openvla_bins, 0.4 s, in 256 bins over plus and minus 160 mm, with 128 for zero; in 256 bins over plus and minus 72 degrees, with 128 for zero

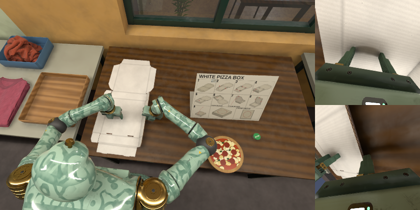R -61 78 1020, -36 36 86, 93 26 27, 0. L -268 75 1061, 3 42 90, 99 9 -7, 70. Base. Camera 997, -3 -43 -90

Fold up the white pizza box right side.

97 124 129 125 153 116 0 128 128 128 128 128 128 165 128 128 128
